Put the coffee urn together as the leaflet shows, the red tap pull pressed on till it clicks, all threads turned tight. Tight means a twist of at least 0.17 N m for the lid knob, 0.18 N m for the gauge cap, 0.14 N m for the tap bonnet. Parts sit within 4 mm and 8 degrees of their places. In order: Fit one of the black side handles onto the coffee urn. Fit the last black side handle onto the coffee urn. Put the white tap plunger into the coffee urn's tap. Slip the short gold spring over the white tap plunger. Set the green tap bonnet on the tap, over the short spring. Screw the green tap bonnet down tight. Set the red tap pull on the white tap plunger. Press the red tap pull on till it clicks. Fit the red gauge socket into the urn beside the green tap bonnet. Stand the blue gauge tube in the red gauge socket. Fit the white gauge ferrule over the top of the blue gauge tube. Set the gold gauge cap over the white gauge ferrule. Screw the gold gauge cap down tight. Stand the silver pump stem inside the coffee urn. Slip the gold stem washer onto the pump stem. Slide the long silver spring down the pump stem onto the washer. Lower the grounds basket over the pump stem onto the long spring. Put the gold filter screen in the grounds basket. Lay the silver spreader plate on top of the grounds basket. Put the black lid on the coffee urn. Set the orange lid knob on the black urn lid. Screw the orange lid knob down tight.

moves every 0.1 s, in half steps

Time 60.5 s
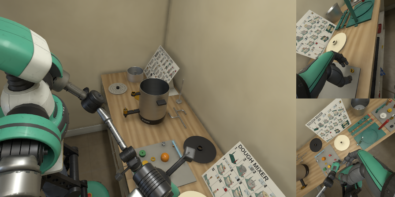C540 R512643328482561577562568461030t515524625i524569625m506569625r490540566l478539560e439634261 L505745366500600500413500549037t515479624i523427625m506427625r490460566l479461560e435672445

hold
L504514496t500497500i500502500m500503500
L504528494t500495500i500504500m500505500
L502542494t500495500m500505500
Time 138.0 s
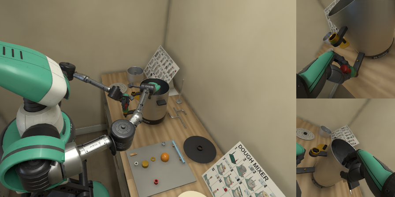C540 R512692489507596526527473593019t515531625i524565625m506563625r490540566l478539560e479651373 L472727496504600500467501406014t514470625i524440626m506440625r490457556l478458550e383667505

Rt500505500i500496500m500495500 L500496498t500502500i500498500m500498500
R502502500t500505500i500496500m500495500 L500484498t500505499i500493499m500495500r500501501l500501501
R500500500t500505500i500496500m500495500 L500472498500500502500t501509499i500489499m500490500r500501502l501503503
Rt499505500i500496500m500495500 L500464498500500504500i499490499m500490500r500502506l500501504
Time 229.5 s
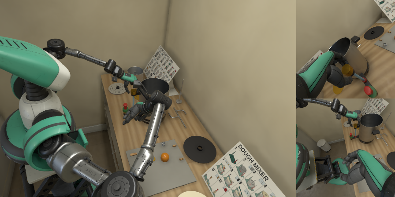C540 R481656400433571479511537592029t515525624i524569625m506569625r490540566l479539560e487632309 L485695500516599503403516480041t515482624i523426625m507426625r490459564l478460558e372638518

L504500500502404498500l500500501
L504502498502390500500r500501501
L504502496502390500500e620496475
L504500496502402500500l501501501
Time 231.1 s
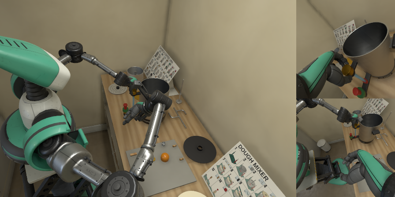C540 R481656400433571479511537592029t515525624i524569625m506569625r490540566l479539560e487632309 L485696500507598516462518409034t516479625i524430625m507430625r490460566l479461559e399639512

L500500500500510500500t500494499i500501500m500501500
L498500500500532500500t500486497i500504499m500503499r500499498l500500498
L498500502498560500500t500484497i499506499m500504498r500500497e430498524
L496500504498590500500t500488497i499504499l501500497
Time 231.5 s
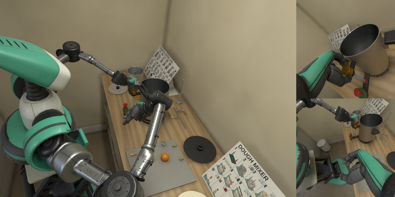C540 R481656400433571479511537592029t515525624i524569625m506569625r490540566l479539560e487632309 L485696500508598515449517416032t516477624i524430625m507430626r491460565l479461558e392639515

L496500506498610500500t500487497i499505499m500505498r500500497e384502523
L498500504498606500500t500486497i500506499m500506498r500500497l501499498
L498502504498594498500t500485497i499507499m499507498l500500498e430490506
L500502504498584498500t500483496i499508498m499508497r499500497l500500498
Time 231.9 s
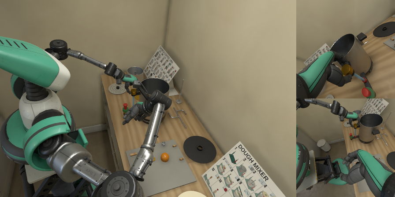C540 R481656400433571479511537592029t515525624i524569625m506569625r490540566l479539560e487632309 L485696500515599506407516467031t516476624i524430625m507430625r491460561l479460555e374638518

L500500504498574498500l500500498
L500500504498568498500r500499497l500499498
L502500504500566498500l500499498
L502500504500566498500e518536502
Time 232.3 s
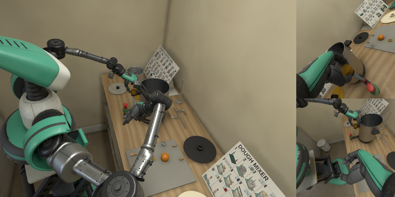C540 R481656400433571479511537592029t515525624i524569625m506569625r490540566l479539560e487632309 L485696501516599496404517521030t516476624i524431625m506430625r490459558l479460552e371638518

L502500502500568500500r499499499l500499499
L504500504498584500500e558558496
L504498504498604500500
L504498504498614498500t499484496r500499499l500499499
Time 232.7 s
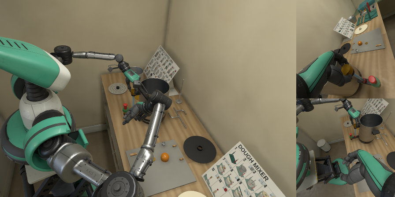C540 R481656400433571479511537592029t515525624i524569625m506569625r490540566l479539560e487632309 L485696501513599489424516562030t517476624i524430625m506430625r490459557l478459551e382648517

L506498502498616498500
L506498500500606500500
L506498500500592500500e643490423
L504496500500564500500
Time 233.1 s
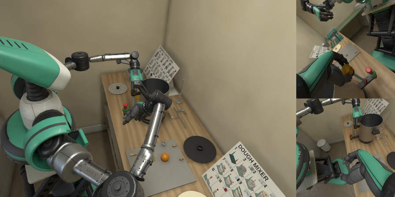C540 R481656400433571479511537592029t515525624i524569625m506569625r490540566l479539560e487632309 L486697501502598482493518598030t517476624i524430625m506430625r490458556l478458551e410650506

hold
hold
L500496500502502502500t497484496r500499500
hold
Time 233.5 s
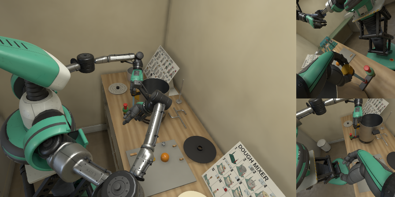C540 R481656400433571479511537592029t515525624i524569625m506569625r490540566l479539560e487632309 L486697501500598482507518598030t516476624i524430625m506430625r490458556l478458551e416649502

hold
L502496498500496502500t498489498i499506499m500506499
L500496498500488502500t500497500i500502500m500502500
L500496500500464500500t500501500i500499500m500499500
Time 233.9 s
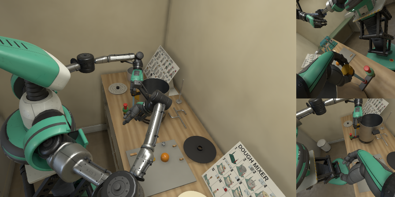C540 R481656400433571479511537592029t515525624i524569625m506569625r490540566l479539560e487632309 L486696501499598482506518598031t516476624i524430625m506430625r490457556l478458551e415649502

L500496500502438500500i500498500
L496496500502412500500t500501500i500498500m500498500e370500569
L494496498500396500500t500502500i500498500m500497500
L492496498500390500500t501503500i500497500
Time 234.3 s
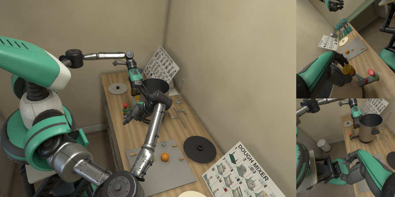C540 R481656400433571479511537592029t515525624i524569625m506569625r490540566l479539560e487632309 L486696501508599486453516587036t516479625i524427626m506428625r490457556l478458551e393649515

L494498496500390500500i500498500e376476525
L496498496500400498500t500502500m500499500r500501502l500501501
L498498496500414498500r500500504l501503503e436460506
L498500496500426498500r500501504l500502504
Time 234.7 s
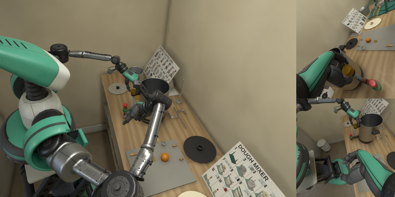C540 R481656400433571479511537592029t515525624i524569625m506569625r490540566l479539560e487632309 L485695501515599494409516538041t516481625i524425626m506426625r490458558l478459552e373644518

L500500496500430498500t499500500r500503504l501502504
L500500496500432500500r500502504l501501505e492494500
L500498498500428500500m500499500r500502503
L500500500502420500500m500498500r500500502l500499503
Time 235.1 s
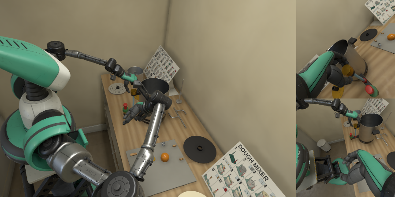C540 R481656400433571479511537592029t515525624i524569625m506569625r490540566l479539560e487632309 L485696500516599501402516492040t515482625i524425626m506427625r490460563l479461558e371641518

L504500500502412498500r500500502l500500501
L506500498502398498500l500500501
L504502498502386500500
L504500498502392500500r500499501e618500475
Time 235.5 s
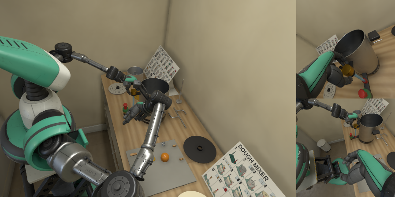C540 R481656400433571479511537592029t515525624i524569625m506569625r490540566l479539560e487632309 L485696500513599511428517433041t515482625i524425626m506424625r490460565l479461559e384643517

L502502498502408500500
L500500498502438500500
L498500498502470502500
hold
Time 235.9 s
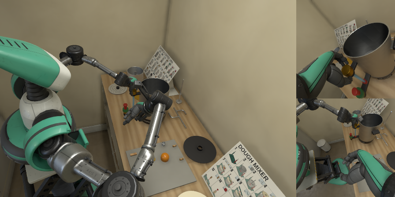C540 R481656400433571479511537592029t515525624i524569625m506569625r490540566l479539560e487632309 L485696500507598516465518408041t515482625i524425626m506424625r490460566l479461559e399643512

hold
hold
L500502500500504500500t500495500i500505500m500504500
L500502500500508500500t500494500i500506500m500505500
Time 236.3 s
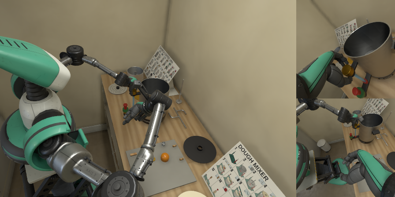C540 R481656400433571479511537592029t515525624i524569625m506569625r490540566l479539560e487632309 L485696500507598517465518408039t515480625i524427626m506425625r490459566l479461559e399643512

Lt500494500i500506500m500505500
L498498500500504502500t500500499m500505500
L500500500500504500500i499501499m500505500
L500500500498510500500t500498499i499503499m501500500
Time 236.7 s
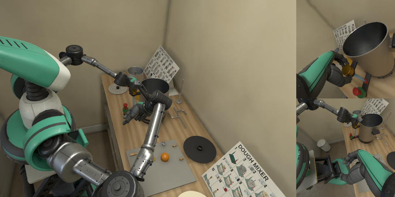C540 R481656400433571479511537592029t515525624i524569625m506569625r490540566l479539560e487632309 L485696500507598516461518410033t515479624i524430626m506431626r490459566l479461559e398643513

L498500500498532500500t500490499i499506499m500501499r500500499
L498498500500560500500t501485498i499508499m500504498r500500497l501500497e432494522
L498500502500590500500
L496500504498608500500t501486497i499508498m500506498r500500497
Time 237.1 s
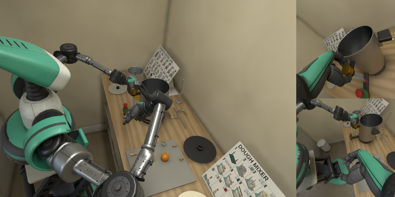C540 R481656400433571479511537592029t515525624i524569625m506569625r490540566l479539560e487632309 L485696500511598514438517424031t515477624i524431626m506431625r490460564l479461558e386643516

L496502504498606500500t501485497i499509498m500507498r500500497l501500497e400496513
L498502504498596500500t501484496i499510498
L500502502498586500500t500484496i498511497m500508497r500500497l500500498e458484502
L500500502498576498500r500500497l500500498
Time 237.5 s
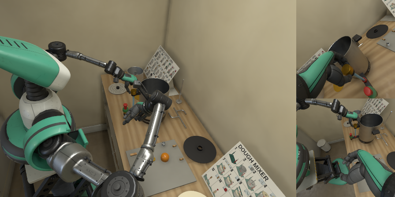C540 R481656400433571479511537592029t515525624i524569625m506569625r490540566l479539560e487632309 L485696500516599502402516489030t516476624i524431626m506431625r491460560l479461554e371641518

L500500504498570498500l500499498
L500500504500568498500
L502500504500570498500r499499498l500499499e524536500
L502498504500574500500e540548498
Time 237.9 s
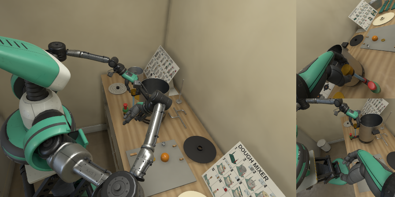C540 R481656400433571479511537592029t515525624i524569625m506569625r490540566l479539560e487632309 L485696501516599495408517534030t516476624i524431626m506431625r490460558l479460552e373643518

L502498504498590500500e570554492
L504498504498606500500r500498499l500499499
L504498504498614498500
L504498502498614498500
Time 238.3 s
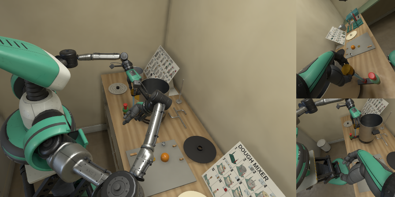C540 R481656400433571479511537592029t515525624i524569625m506569625r490540566l479539560e487632309 L486696501509599485449517584030t517476624i524430626m506431625r490458556l478459551e390652515

L504496502500602500500
L504496502500586502500e639478423
L502496500500556502500
hold
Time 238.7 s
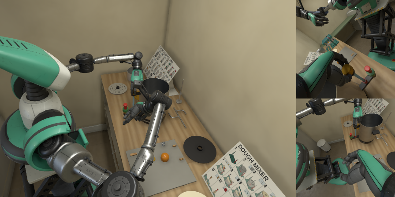C540 R481656400433571479511537592029t515525624i524569625m506569625r490540566l479539560e487632309 L486697501500598482504518598030t517476624i524430626m506431625r490457556l478459551e415650502

Lt497484496l500499500
hold
hold
L500494500502498502500t499491498i499507499m500505499
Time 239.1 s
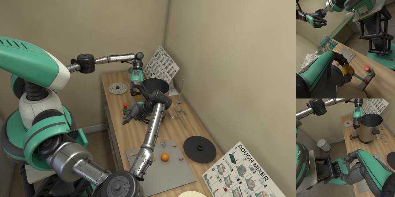C540 R481656400433571479511537592029t515525624i524569625m506569625r490540566l479539560e487632309 L486697501499598482506518598030t516475624i524430626m506430625r490457556l478458551e416650501

L500494500500490502500t501498500i500501500m500501500
L498496502500466500500t501501500i500499500m500499500
L498496500500438500500t501501500i500498500
L494496500502414500500t500501500m500498500e370502569
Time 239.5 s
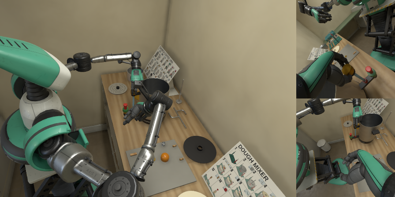C540 R481656400433571479511537592029t515525624i524569625m506569625r490540566l479539560e487632309 L486696501503598483485517597034t516477624i525428626m506430625r490457556l478458551e406651508

L492496498500398500500t500502500i500498500m500497500
L490496496500390500500t500503500i500497500m500497500
L494496494500390500500e376478527
L496498494500400500500m500498500r500501502l500501501
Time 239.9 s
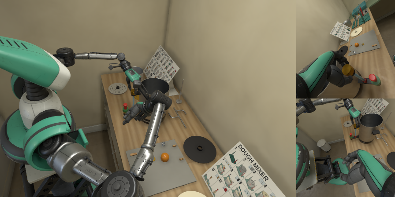C540 R481656400433571479511537592029t515525624i524569625m506569625r490540566l479539560e487632309 L485696501512599490425516564039t516480624i525425626m506426625r490457556l478458551e380649517

L498498496500414498500t499501500r500502506l501503503e436462506
L498498496500426498500i499500499r500500505l501502506
L500498496500430498500r500501503l500500504
L498502496500430500500r500500502l500501503e492480500
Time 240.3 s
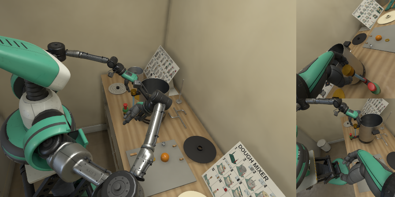C540 R481656400433571479511537592029t515525624i524569625m506569625r490540566l479539560e487632309 L485696501517599498403517516041t515481624i524425625m506425625r490459562l478460556e370642518

L500500498500426500500r500500502l501501503
L502500500500420500500m500499500r500500502
L504500500500412498500r500500502
L504500498502400498500l500500501e580498493
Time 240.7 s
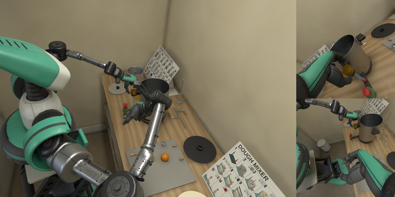C540 R481656400433571479511537592029t515525624i524569625m506569625r490540566l479539560e487632309 L485696500516599506408517464041t515481624i524425625m506425625r490459564l479461559e374641518

L504500498502386500500r500501501
L504500498502390500500r500501501
L502500496502406500500e610500467
L500502498502440502500r500500501
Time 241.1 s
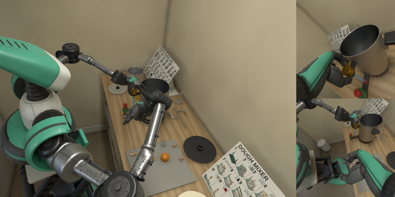C540 R481656400433571479511537592029t515525624i524569625m506569625r490540566l479539560e487632309 L485696500509598515454517413041t515481624i524425625m506425625r490460565l479461559e395641514

L498500500502472502500
hold
L498500500
hold
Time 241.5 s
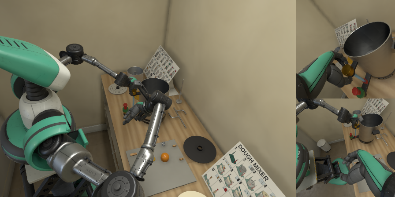C540 R481656400433571479511537592029t515525624i524569625m506569625r490540566l479539560e487632309 L485696500507598516465518408041t515481624i524425625m506425625r490460566l479461559e399641512

Lt500496500i500503500m500504500
L500500498500504502500t500495500i500504500m500505500
L500500500500508500500t500495500i500504500m500505500
Lt500501500i500504500m500505500
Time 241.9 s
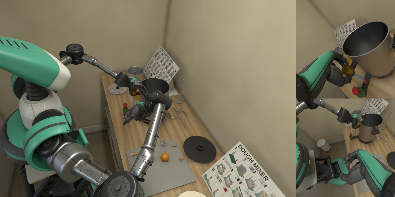C540 R481656400433571479511537592029t515525624i524569625m506569625r490540566l479539560e487632309 L485696500506598516463518409035t515478625i524428625m506429625r490460566l479461559e399641512

L500498502500504500500i500504500m500505500
L500498502500504500500t500498499i500499500m500501500
L500500500500512500500t500490499i500502500m500503499r500500499l500500499
L498500500500538500500t501484497i499505499m500505498r500500497l501500497
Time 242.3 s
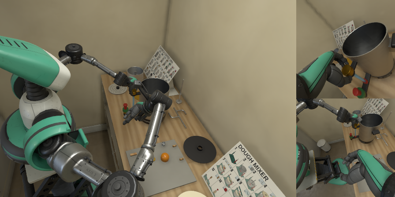C540 R481656400433571479511537592029t515525624i524569625m506569625r490540566l479539560e487632309 L485696500507598516460518410034t515479624i524430625m506431626r490460566l479461559e397641513

L498500502498566500500t501481496i499507498m500507497
L498500504498596500500m500508497r500500497l501499497e392500527
L498500504498610500500t501482496i499508498m500509497r500500497l501500497
L498502504500606500500r500500497l500500498e406494511
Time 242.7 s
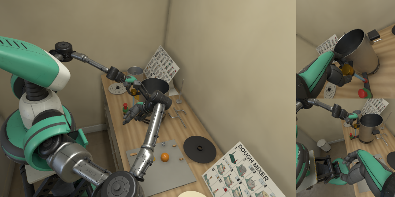C540 R481656400433571479511537592029t515525624i524569625m506569625r490540566l479539560e487632309 L485696500514599509416516448030t516476624i523430625m506432625r490460562l479461555e379641518

L498502502498594500500r500500497l500500498
L500502502498582500500e462486502
L500502502498572498500r500499497l500499498
L500500502498566498500
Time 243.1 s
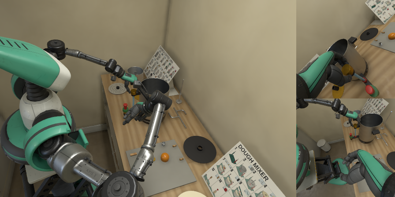C540 R481657400433571479511537592029t515525624i524569625m506569625r490540566l479539560e487633309 L485696501517599500401517503030t516476624i523430625m506432625r491460559l479460553e371639518

L500500502498566500500
L502500502498568500500r499499499l500499499e526538500
L502500502500574500500e540552498
L502500502500590500500
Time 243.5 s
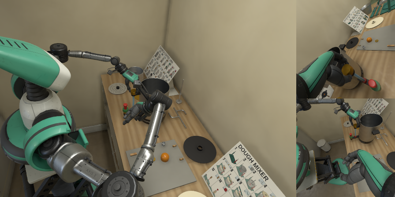C540 R481656400433571480511537592029t515525624i524569625m506569625r490540566l479539560e487632309 L485696501514599492413516547030t516476625i523430625m506432625r490458557l478459552e375646518

L502500502498608498500t499483495r500499499l500499499
L504500502498616498500
L504498502498612498500
L504498500500600500500
